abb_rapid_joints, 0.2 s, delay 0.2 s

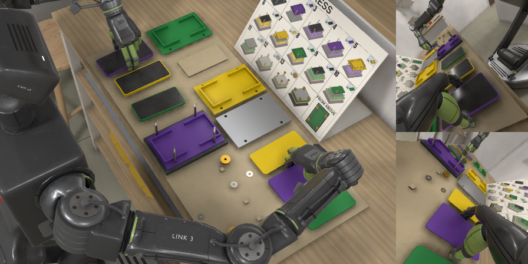R joints 72 38 -66 54 107 -79 -83, 587 -251 21, 11 0 -99, 0 100 0, 82, tips 15 -1 125, 24 95 126, 6 96 125, -10 40 66, -22 39 59. L joints 46 78 -51 95 117 -76 -79, 387 365 23, 0 0 -100, -5 100 0, 85, tips 15 2 125, 23 -97 125, 6 -97 126, -10 -40 66, -21 -39 59. Torso joints 335. Base. Camera 3 -709 1191, 30 50 -81, 86 -52 0
T_ROB_R: MoveAbsJ [71.5,38.2,-66.1,53.9,106.7,-78.6,-83.0], vmax, fine, tool0;
T_ROB_R: g_MoveTo 81.7;
T_ROB_R: Set_thumb [15.0,-1.2,124.8];
T_ROB_R: Set_index [23.6,95.2,125.5];
T_ROB_R: Set_middle [6.4,95.7,125.4];
T_ROB_R: Set_ring [-9.9,39.9,66.5];
T_ROB_R: Set_little [-21.7,38.7,59.3];
T_ROB_L: MoveAbsJ [45.6,77.6,-51.4,95.4,117.1,-75.9,-78.5], vmax, fine, tool0;
T_ROB_L: g_MoveTo 84.6;
T_ROB_L: Set_thumb [14.7,2.4,124.7];
T_ROB_L: Set_index [23.5,-97.5,125.4];
T_ROB_L: Set_middle [6.5,-97.0,125.6];
T_ROB_L: Set_ring [-9.9,-40.3,66.3];
T_ROB_L: Set_little [-21.2,-38.8,59.2];
Set_torso [335.0];
Set_base [0.0,0.0,0.0];

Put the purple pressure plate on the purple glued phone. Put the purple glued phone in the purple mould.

T_ROB_R: MoveAbsJ [71.5,38.2,-66.1,53.9,106.6,-78.5,-83.0], vmax, fine, tool0;
T_ROB_R: g_MoveTo 69.9;
T_ROB_R: Set_thumb [15.0,7.8,124.8];
T_ROB_R: Set_index [23.5,91.2,125.5];
T_ROB_R: Set_middle [6.4,90.8,125.4];
T_ROB_R: Set_ring [-10.0,40.0,66.6];
T_ROB_R: Set_little [-21.5,38.6,59.3];
T_ROB_L: MoveAbsJ [45.6,77.5,-51.4,95.3,117.1,-75.8,-78.5], vmax, fine, tool0;
T_ROB_L: g_MoveTo 66.4;
T_ROB_L: Set_thumb [14.7,-7.7,124.4];
T_ROB_L: Set_index [23.5,-84.9,125.2];
T_ROB_L: Set_middle [6.5,-85.6,125.6];
T_ROB_L: Set_ring [-9.9,-40.4,66.7];
T_ROB_L: Set_little [-21.1,-38.7,59.6];
Set_base [0.1,0.0,0.0];
